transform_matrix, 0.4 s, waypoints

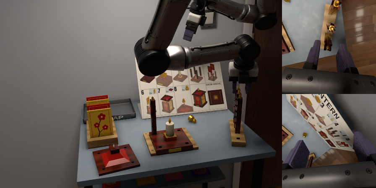R 364 -240 369, 34 -3 -94, 32 -94 14, 94. L 58 -90 210, 14 -27 -95, -89 -45 0, 36. Base. Camera -301 895 593, 61 -70 -36, -77 -64 -6
right matrix: 0.884 0.319 0.341 0.364 0.348 -0.937 -0.027 -0.240 0.311 0.143 -0.940 0.369; gripper: 0.094
left matrix: 0.431 -0.891 0.145 0.058 -0.848 -0.455 -0.273 -0.090 0.309 -0.005 -0.951 0.210; gripper: 0.036
base: 0.000 0.000 0.000

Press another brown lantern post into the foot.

left matrix: 0.424 -0.894 0.143 0.058 -0.851 -0.448 -0.274 -0.090 0.309 -0.006 -0.951 0.203
